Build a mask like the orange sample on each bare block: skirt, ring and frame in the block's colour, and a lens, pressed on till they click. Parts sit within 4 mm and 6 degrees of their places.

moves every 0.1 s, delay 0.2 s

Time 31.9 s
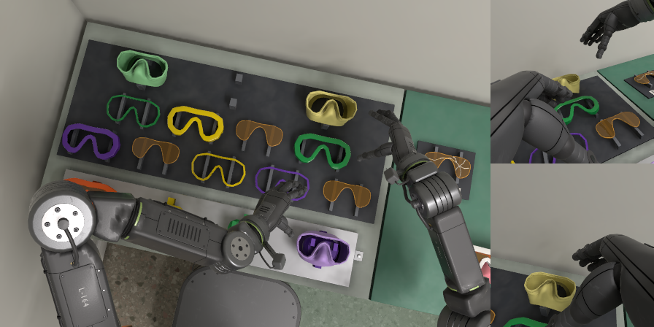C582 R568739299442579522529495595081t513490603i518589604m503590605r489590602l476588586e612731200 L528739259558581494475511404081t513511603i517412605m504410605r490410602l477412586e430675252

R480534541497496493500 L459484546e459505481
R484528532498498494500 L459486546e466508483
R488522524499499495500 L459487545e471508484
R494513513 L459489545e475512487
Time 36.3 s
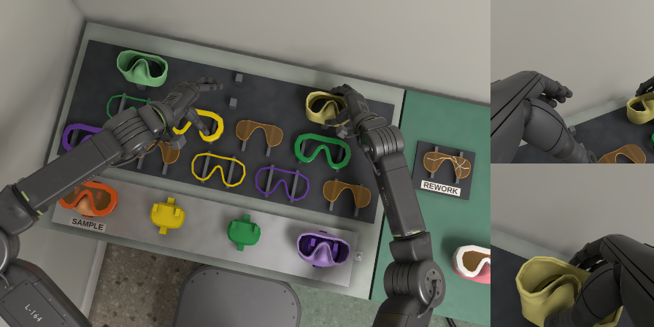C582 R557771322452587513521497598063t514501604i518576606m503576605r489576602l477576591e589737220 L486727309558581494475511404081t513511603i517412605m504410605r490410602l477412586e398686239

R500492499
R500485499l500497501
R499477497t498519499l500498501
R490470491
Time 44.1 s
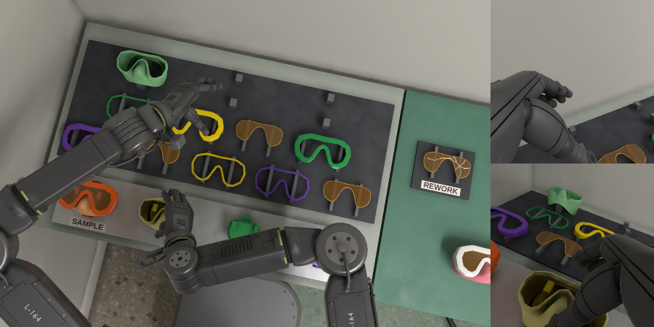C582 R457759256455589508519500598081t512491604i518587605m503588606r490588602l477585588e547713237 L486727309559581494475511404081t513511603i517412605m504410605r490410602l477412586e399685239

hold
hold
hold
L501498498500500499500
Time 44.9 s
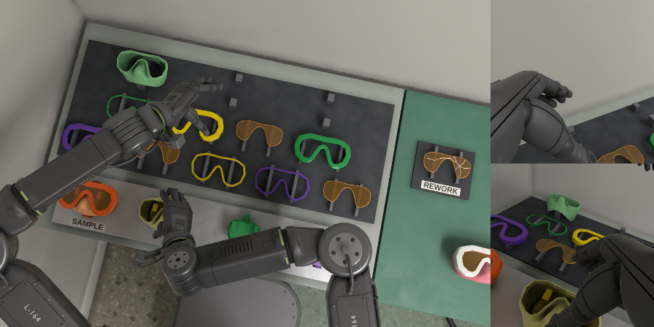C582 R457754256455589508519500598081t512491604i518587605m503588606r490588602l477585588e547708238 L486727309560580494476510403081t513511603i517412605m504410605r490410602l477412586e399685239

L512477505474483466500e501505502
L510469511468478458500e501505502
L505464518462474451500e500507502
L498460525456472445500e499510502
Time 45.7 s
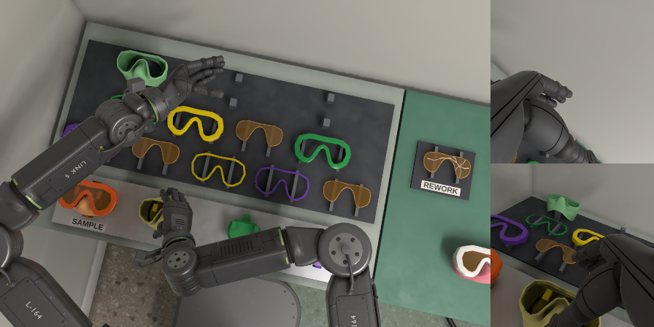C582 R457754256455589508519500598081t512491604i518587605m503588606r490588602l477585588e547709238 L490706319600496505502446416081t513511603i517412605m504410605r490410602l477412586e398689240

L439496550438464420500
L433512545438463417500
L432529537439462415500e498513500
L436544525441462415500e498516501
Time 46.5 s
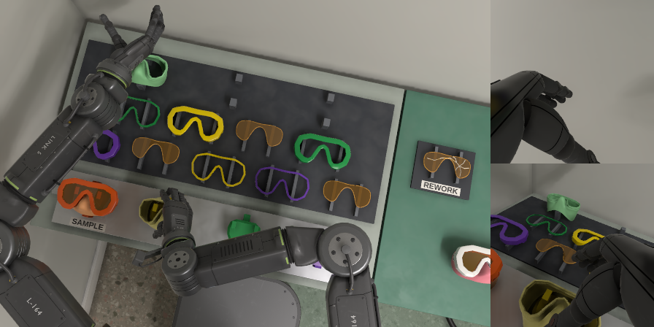C582 R457754256455589508519500598081t512491604i518587605m503588606r490588602l477585588e547709238 L445714351471511595405482474081t513511603i517412605m504410605r490410602l477412586e397698240

L487550478455461444500e505497504
L494541475459463451500e505497504
L499532474464466458500e505497505
L503524476469471465500e504497503
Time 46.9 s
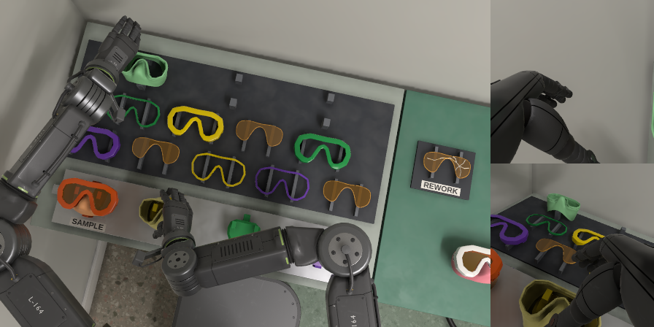C582 R457754256455589508519500598081t512491604i518587605m503588606r490588602l477585588e547709238 L436737344472582551433521429081t513511603i517412605m504410605r490410602l477412586e397699241

L504517479474476473500e505498505
L505511484480481479500e504498503
L504506488486486486500e503498502
L504502492492492492500
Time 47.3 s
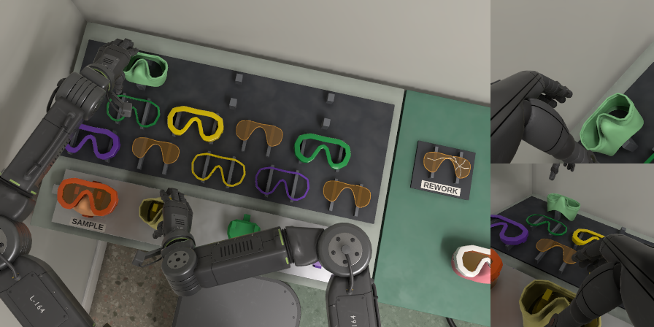C582 R457754256455589508519500598081t512491604i518587605m503588606r490588602l477585588e547709238 L437746335500599510469510405081t513511603i517412605m504410605r490410602l477412586e398697241

hold
hold
hold
R506495497e504492501 L501505508
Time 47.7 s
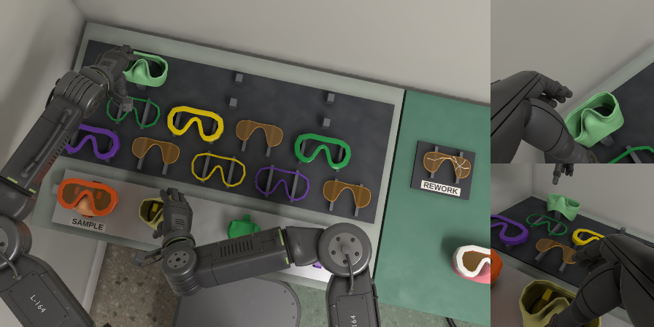C582 R457754256455589508519500598081t512491604i518587605m503588606r490588602l477585588e547709238 L439748333509600501479503402081t513511603i517412605m504410605r490410602l477412586e398697242

R513491495e511486501 L501511518e518507515
R525482491e521475500 L502519528
R536475487e531466498 L503521533
R546469483e539451493 L503522530
R551466481e544439486 L503518523501500500500
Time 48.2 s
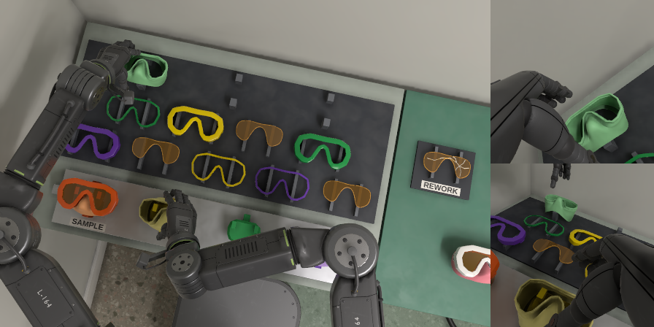C582 R460751255455589508519500598081t512491604i518587605m503588606r490588602l477585588e551704238 L439751338509600500479502402081t513511603i517412605m504410605r490410602l477412586e403699245

R554464480e545430476 L502511513
R555464479e547429466
R556465479e549433457 L500500500
R557466479e554450454
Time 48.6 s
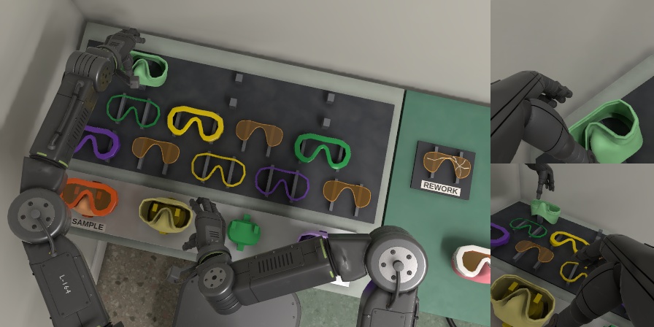C582 R475742250455589509519500598081t512491604i518587605m503588606r490588602l477585588e565685234 L439758347509600500479502402081t513511603i517412605m504410605r490410602l477412586e414704252

R557467479e560469452
R554469481e560485453
R538479487
R519489493
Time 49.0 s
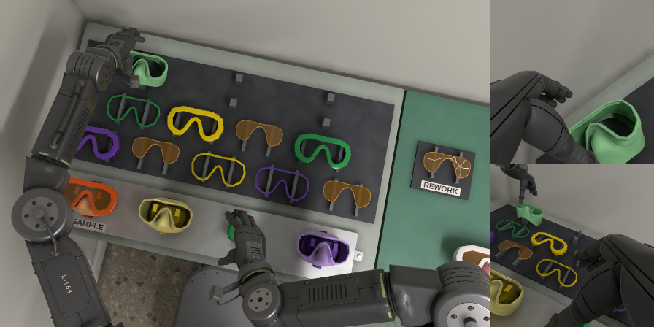C582 R496728242455589509519500598081t512491604i518587605m503588606r490588602l477585588e583666219 L439758348509600501479503402081t513511603i517412605m504410605r490410602l477412586e414705252

hold
hold
hold
hold
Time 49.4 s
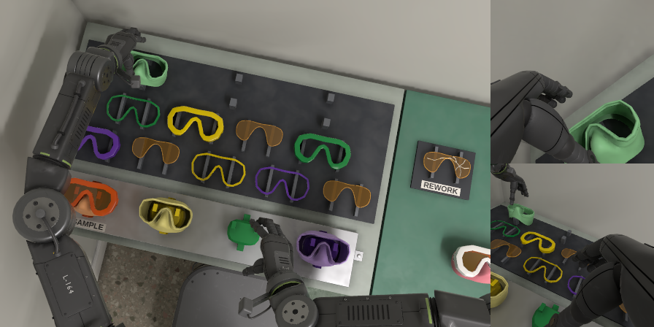C582 R506723239455589509519500598081t512491604i518587605m503588606r490588602l477585588e594665210 L440758348509600501479503402081t513511603i517412605m504410605r490410602l477412586e414705252

hold
hold
R501499499 L501508498
L502518498500501500500
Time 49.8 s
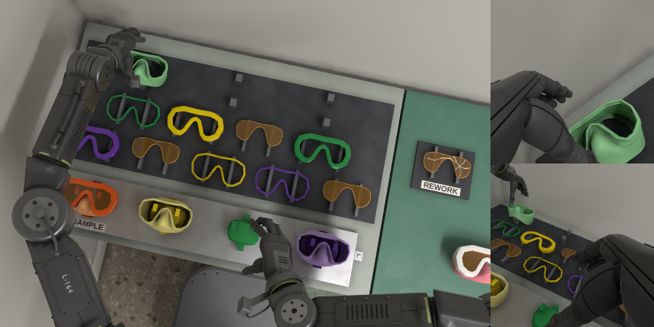C582 R506723239455589508519500598081t512491604i518587605m503588606r490588602l477585588e594664210 L439758348509600501479503402081t513511603i517412605m504410605r490410602l477412586e414705252

L502524498
L502524498
L501520498
L500515498
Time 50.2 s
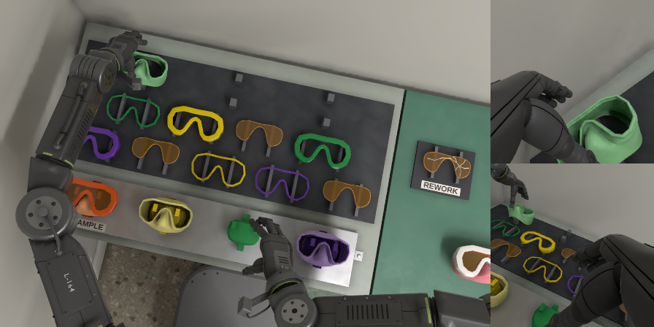C582 R506723239455589508519500598081t512491604i518587605m503588606r490588602l477585588e594664210 L440763348509600501478503402081t513511603i517412605m504410605r490410602l477412586e415707253

L500510498
L501508498
hold
L501501499
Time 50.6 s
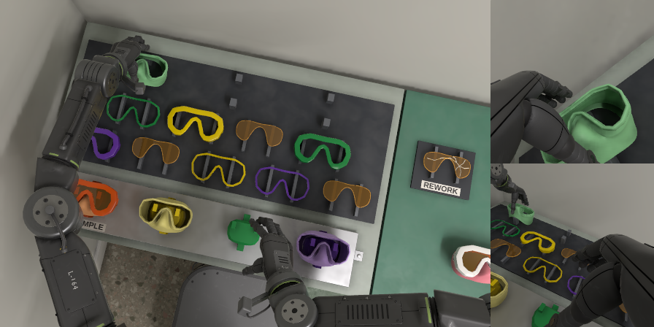C582 R506723239455589508519500598081t512491604i518587605m503588606r490588602l477585588e594664210 L440769348509600501478503402081t513511603i517412605m504410605r490410602l477412586e416711253

hold
hold
Lt500496501i500503501m500503500r500504500l500502501
Lt500490501i500508501m500509500r500509500l500506503
Lt500487501i500512501m500512500r500513500l500508504
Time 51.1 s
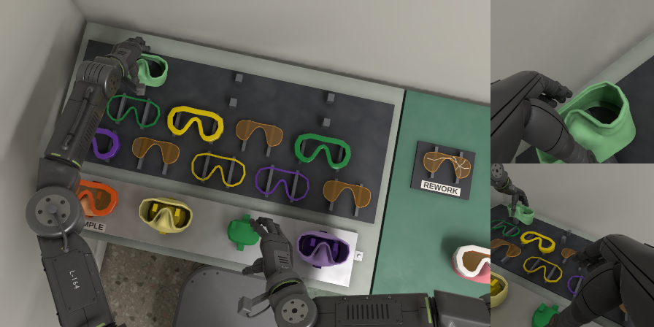C582 R506723239455589508519500598081t512491604i518587605m503588606r490588602l477585588e594664210 L440771348509600501478503402081t513511603i517412605m504410605r490410602l477412586e417712253

Lm500512500r500513500
Lm500511500r500506500l500506503
Lt500503500i500494500m500499500r500500501l500501501
Lt499497501i500497501m500498500r500498500
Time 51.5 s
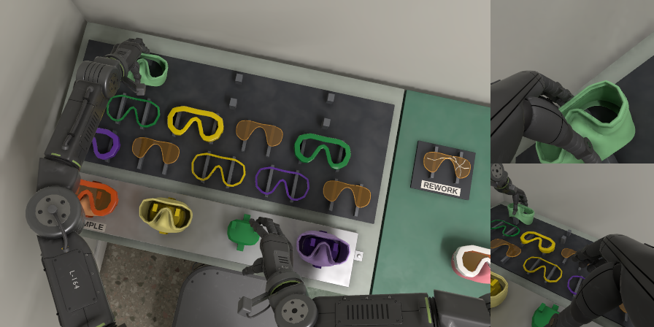C582 R506723239455589508519500598081t512491604i518587605m503588606r490588602l477585588e594664210 L440771348509600501478503402066t513501605i517423607m504422605r490422602l477420590e417712253

Lt499487502i500502501m500499500
L501498498t500482500i500511500m500506499r500502500l500503501
L501495498
L501491499r500503500
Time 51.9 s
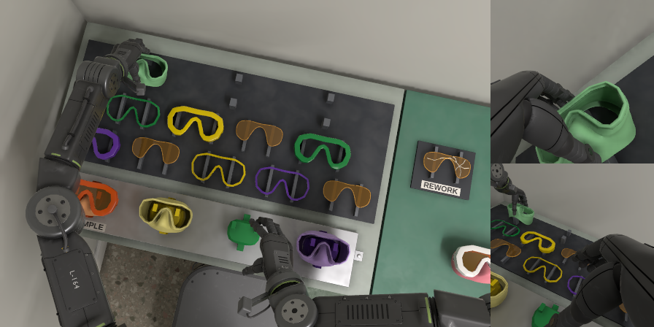C582 R506723239455589508519500598081t512491604i518587605m503588606r490588602l477585588e594664210 L440771348509600501478503402065t513499606i517421607m504422605r490422602l477422591e417712253

L500484499t500486500r500503500
L500475498t500485500i500506500m500506500l500499500
L501462498
L501450498e497475498
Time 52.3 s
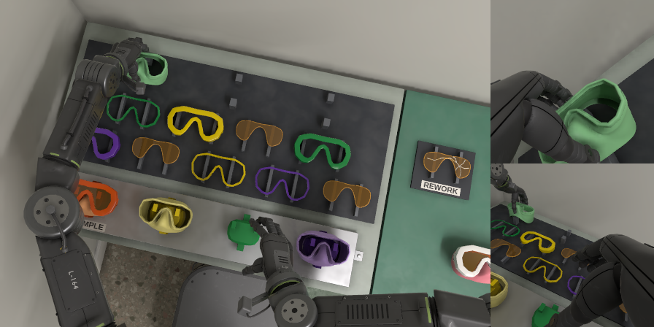C582 R506723239455589508519500598081t512491604i518587605m503588606r490588602l477585588e594664210 L440770348509600501478503402061t513497606i517424606m504424605r490423602l477426592e416711253

L501445498
L501448498
L501464498
hold
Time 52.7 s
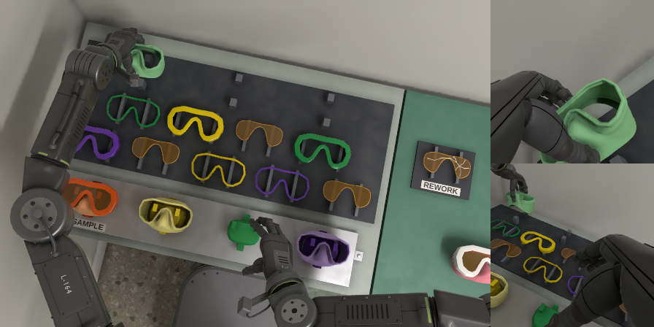C582 R506723239455589508519500598081t512491604i518587605m503588606r490588602l477585588e594664210 L440756348509600501478503402061t513497606i517424606m504424605r490423602l477426592e414703252

hold
hold
hold
B499499500
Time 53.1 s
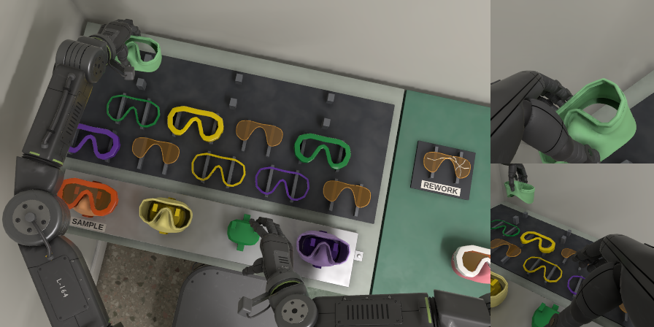C582 R506723239455589508519500598081t512491604i518587605m503588606r490588602l477585588e594664210 L440745348509600501478503402061t513497606i517424606m504424605r490423602l477426592e414699252

B492495500
L501498498 B480487500
Lt499484499i500507500l500501500 B467478500
B460473500
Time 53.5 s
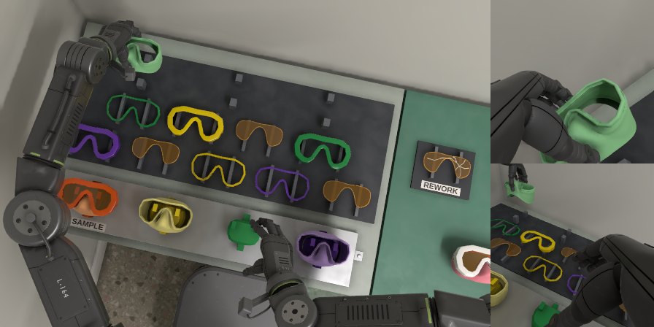C582 R506723238455589508519501598081t512491604i518587605m503588606r490588602l477585588e594664209 L440746347509600500478502402061t513497606i517424606m504424605r490423602l477426592e414699251

B461474500
B470480500
Lt499483499i500508500m500507500l500501500 B484489500
hold
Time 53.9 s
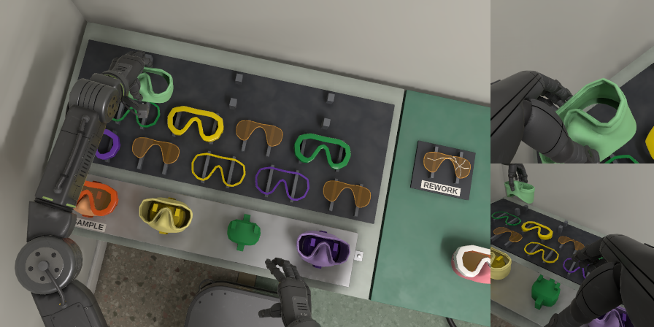C582 R514722218455589509519500598081t512491604i518587605m503588606r490588602l477585588e601664192 L448743327509600501478503403060t513497605i517424606m504424605r490423602l477427592e420699234

hold
hold
hold
hold
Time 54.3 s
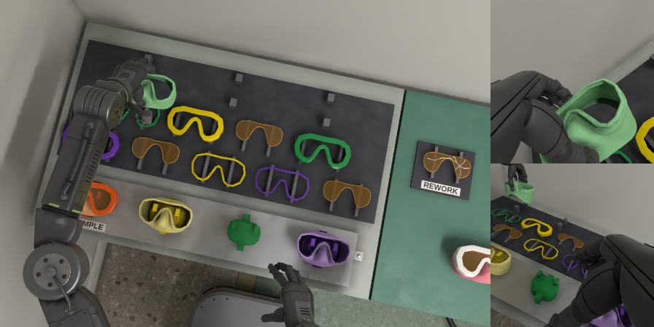C582 R515723218455589508519501598081t512491604i518587605m503588606r490588602l477585588e603665188 L449746327509600500478502402060t512497605i517425606m504425605r490423602l477428592e423699230

hold
hold
hold
hold
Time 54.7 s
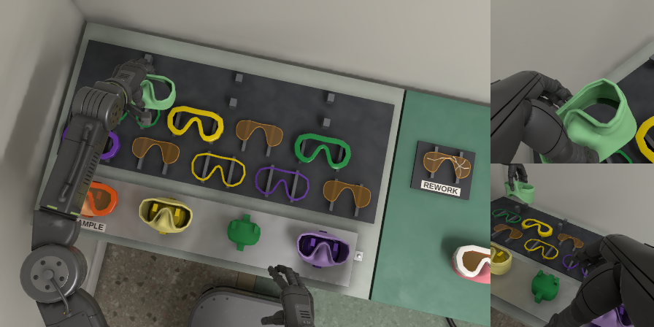C582 R515723217455589508519500598081t512491604i518587605m503588606r490588602l477585588e603664188 L449745325509600501478503402060t512497605i517425606m504425605r490423602l477428592e422699230

hold
L505497492t501482500
L510497485
L518496473500500501500
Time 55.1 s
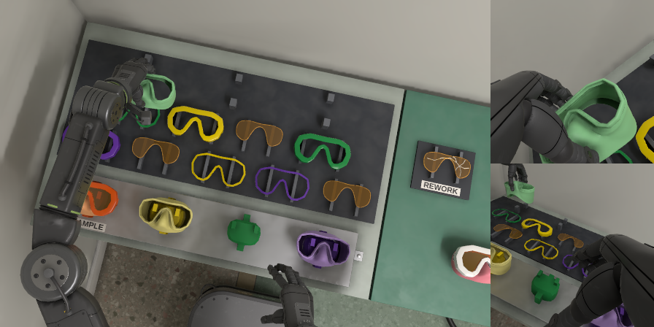C582 R515723217455589508519500598081t512491604i518587605m503588606r490588602l477585588e603664188 L449745326509600501478503402060t512497605i517425606m504425605r490423602l477428592e422699230

L525495462
L532494453500500501500
L537495447500500501500
L539497444e483487485
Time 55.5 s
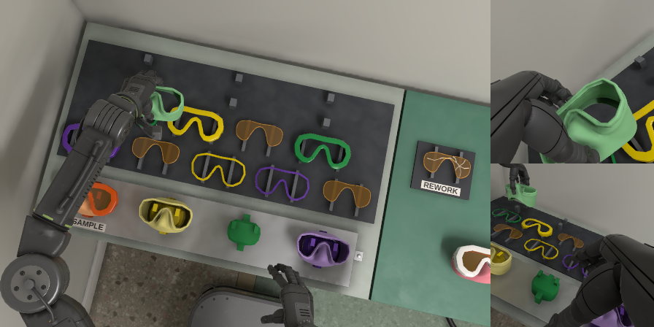C582 R515723217455589508519500598081t512491604i518587605m503588606r490588602l477585588e603664188 L455744316508600501478503402060t513497605i517424606m504425605r490423602l477428592e416696226

L540498443499501501500e488488488
L539500443499501501500e492493492
L539502443498501502500e497494496
L539504443
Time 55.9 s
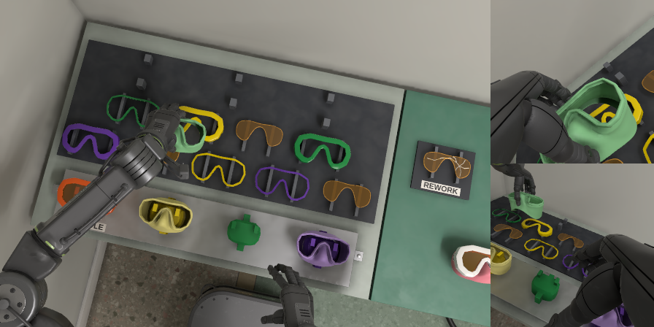C582 R515723217455589508519500598081t512491604i518587605m503588606r490588602l477585588e603664188 L468743298507600501478503402060t513497605i517424606m504425605r490423602l477428592e408692220

L539505444499500502500
L539507444
L539508444
L539510444499500501500
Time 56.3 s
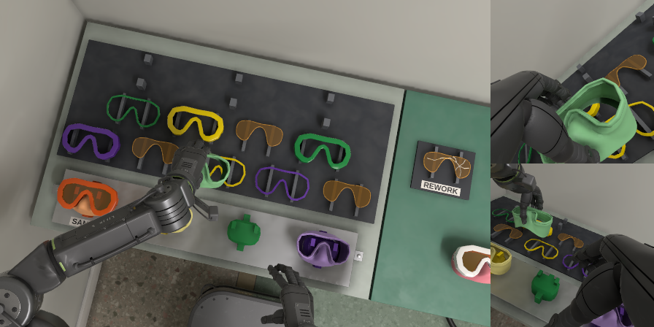C582 R515723217455589508519500598081t512491604i518587605m503588606r490588602l477585588e603664188 L479745280505600501478502403060t513497605i517424606m504425605r490423602l477428592e407690218

L538510445499500502500e524494517
L536511448e529491518
L533510452t499482499e534484517
L527510461499501501500e533481514
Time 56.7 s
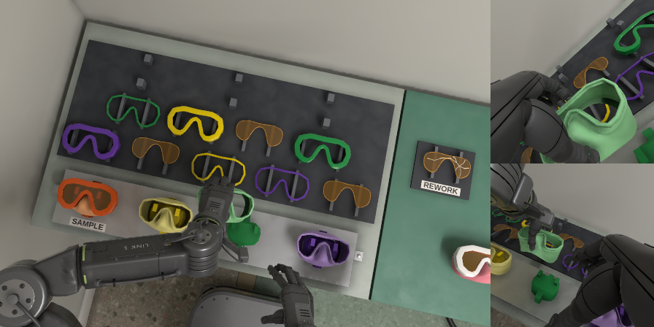C582 R515723217455589508519500598081t512491604i518587605m503588606r490588602l477585588e603664188 L494749259503600501478501402060t513497605i517424606m504425605r490423602l477428592e413690222

L520509471e530480510
L511506483e520486505
Le509494502
hold
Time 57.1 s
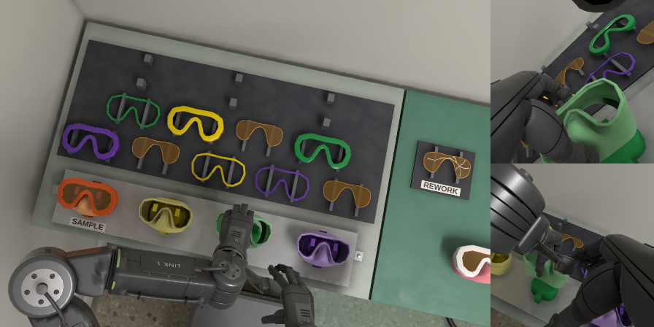C582 R515723217455589508519500598081t512491604i518587605m503588606r490588602l477585588e603664188 L503752246502600500477500403060t513497605i517424606m504425605r490423602l477428592e424684227

hold
hold
hold
hold
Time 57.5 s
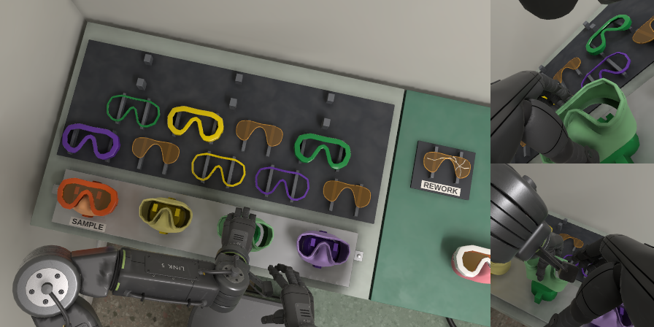C582 R515723217455589508519500598081t512491604i518587605m503588606r490588602l477585588e603664188 L504753245502600500477500403060t513497605i517424606m504425605r490423602l477428592e426682228

L499505499501500501500
L499510500501500502500
L499515500501500502500
L500517500
L500519499
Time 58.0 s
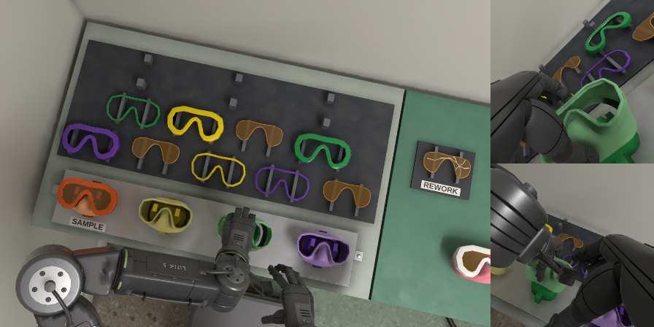C582 R515723217455589508519500598081t512491604i518587605m503588606r490588602l477585588e603664188 L503755246500600500477500403060t513497605i517424606m504425605r490423602l477428592e427683228

L500521498
L500521498
L500520499e506510505
L500517499
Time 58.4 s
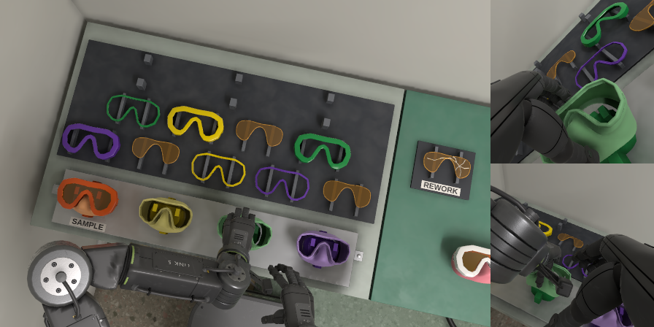C582 R515723217455589508519500598081t512491604i518587605m503588606r490588602l477585588e603664188 L503762246500600501477500403060t513497605i517424606m504425605r490423602l477428592e428687230

L500514499
L500510499
L500507499
L500504499
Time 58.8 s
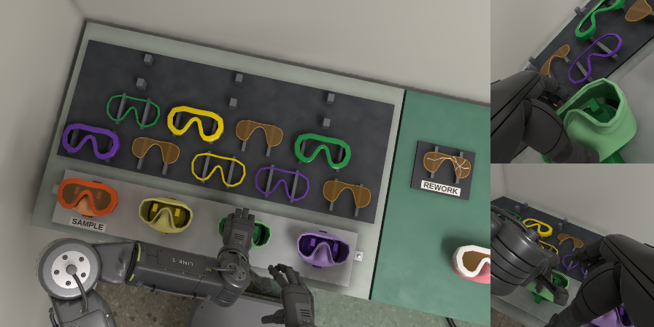C582 R515723217455589508519500598081t512491604i518587605m503588606r490588602l477585588e603664188 L503768246500600501477501403060t513497605i517424606m504425605r490423602l477428592e430690232

L500503499
hold
hold
hold
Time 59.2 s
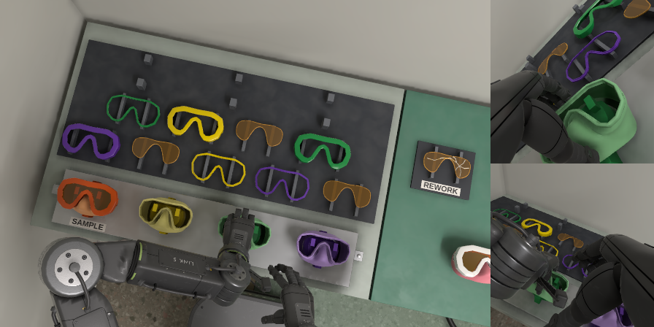C582 R515723217455589508519500598081t512491604i518587605m503588606r490588602l477585588e603664188 L503770246500600501477501403060t513497605i517424606m504425605r490423602l477428592e431692232

hold
hold
hold
L499499499
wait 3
R508498507 Lt500486500i500506500m500505499r501502500
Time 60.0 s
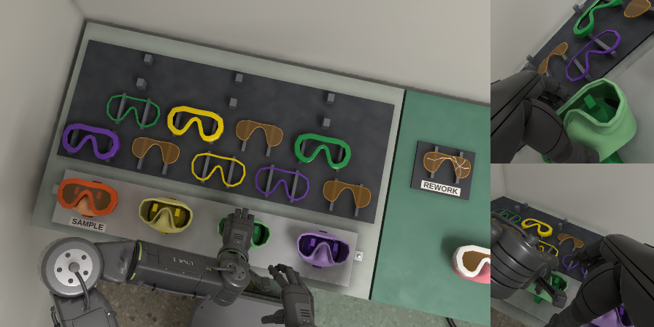C582 R515723217455589508519500598081t512491604i518587605m503588606r490588602l477585588e603664188 L503770246500600501477501403060t513497605i517424606m504425605r490423602l477428592e430692232

R517497515 Lt500495500i500502500m500502500r500501500
R530495523 Lt500501500i500499500m500499500r500499500
R542494527 L501499500t500501500i500499500m500499500r500498500l500499500
R551493526 L501498499t500501500i500498500m500498500r500497500
R555493523 L500496499t500502500i500497500m500497500r500497500
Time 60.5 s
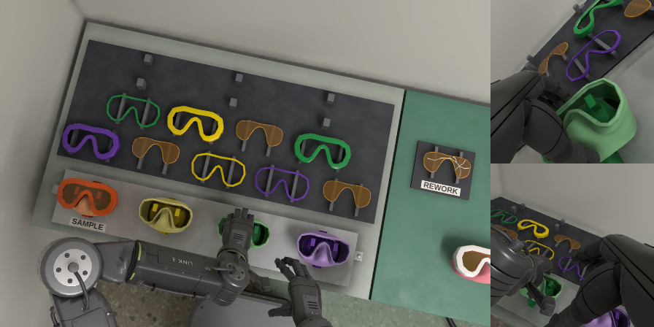C582 R520722222455589508518500598081t512491604i518587605m503588606r490588602l477585588e608667185 L503770246500600501477501403062t513499605i517424605m504424605r490423602l477428592e430692232

R558493517e536523457 L500493499t500505500i500494500m500493500r500493500l500495498
R559493514e532522455 L499489499t500508499i500492499m500490500r500492500l500489496
R560493511 L500481499r500493500l500489496
R560494508 L500473499t500504499i500496499
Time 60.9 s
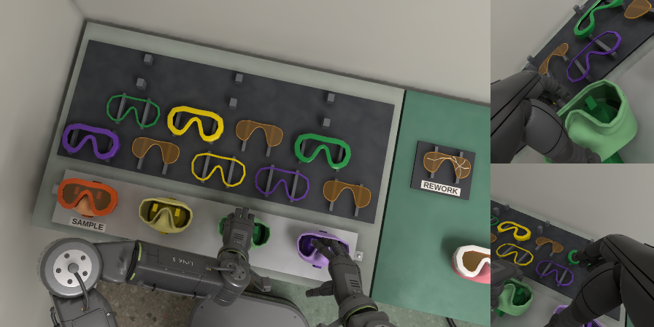C582 R538720230455589508518501598081t512491604i518587605m503588606r490588602l477585588e623675172 L503769246500600501477501403069t513502605i517420606m504421605r490419602l477426592e430692232

R560494506 L500467499l500496498e495478492
R560494504 L499465499
R560494503 L499474499t500501500
R560494501 L499486499
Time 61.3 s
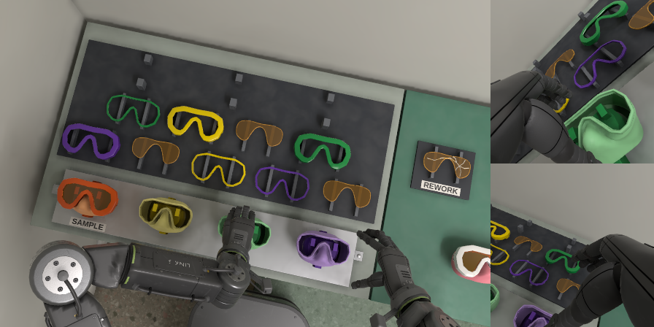C582 R560718234455589508518500598081t512491604i518587605m503588606r490588602l477585588e632684156 L503761246500600501477501403081t513508604i518413605m504413605r490412602l477415587e428687230

R560494500
R560494499
R559494498
R557495497
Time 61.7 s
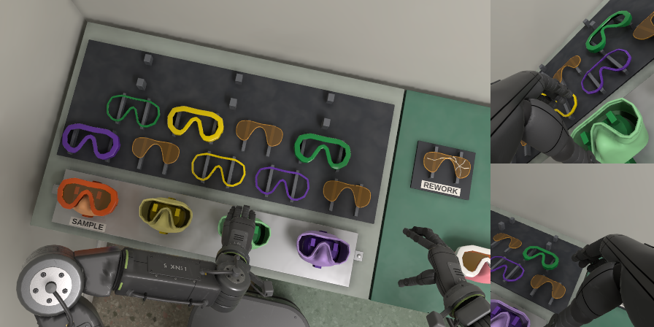C582 R578716235455589508519500598081t512491604i518587605m503588606r490588602l477585588e635693144 L503754246500600501477501403081t513509604i518413604m504413605r490412602l477414587e427683228

R550495497
R541496497
R525497497
R511498498
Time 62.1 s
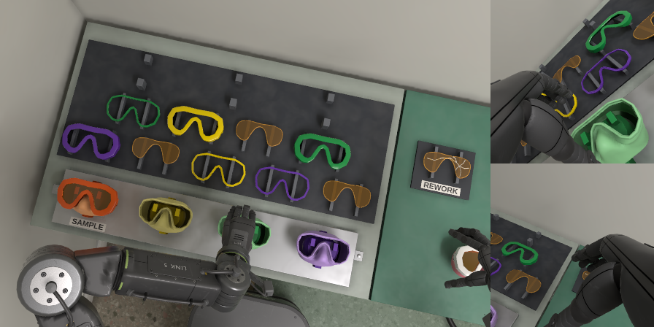C582 R602714234455589508518500598081t512491604i518587605m503588606r490588602l477585588e636697138 L503754246500600501477501403081t513509604i518413604m504413605r490412602l477414587e427683228

hold
hold
hold
hold
